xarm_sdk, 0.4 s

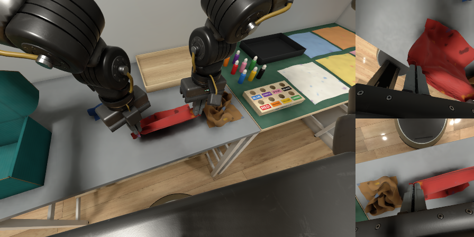R 385 -148 145, -3 5 -100, -11 99 5, 2. L 364 45 146, -2 -5 -100, 49 -87 4, 2. Base. Head -14 55. Camera 120 -18 514, 56 -14 -82, -24 -97 0
right.set_servo_cartesian([385.4, -147.8, 144.8, 177.2, -1.3, -173.7])
right.set_gripper_position(19)
left.set_servo_cartesian([363.7, 45.5, 146.2, 177.9, 2.3, 29.0])
left.set_gripper_position(17)
base.move(0.0, 0.0, 0.0)
head.move(-13.9, 55.1)

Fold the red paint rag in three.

right.set_servo_cartesian([385.7, -147.3, 141.5, 177.2, -1.4, -173.8])
right.set_gripper_position(32)
left.set_servo_cartesian([363.9, 45.1, 142.8, 177.8, 2.6, 28.8])
left.set_gripper_position(33)
base.move(-0.1, 0.0, 0.0)
